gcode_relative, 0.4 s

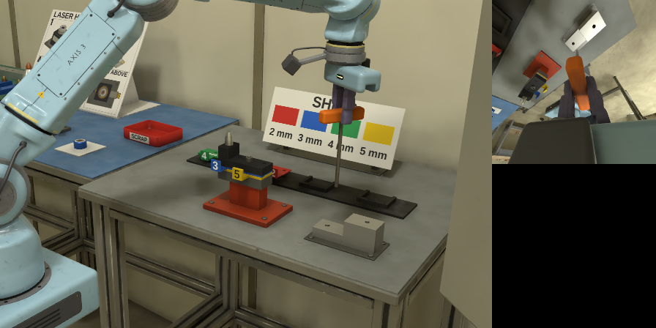R 473 -407 232, -2 1 -100, -49 -87 1, 17. Base. Camera -461 -858 522, 77 53 -35, 57 -82 2

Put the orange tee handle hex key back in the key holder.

G91 G1 X-3.3 Y-55.8 Z-34.5 A0.0 B-0.2 C0.6 S0.0
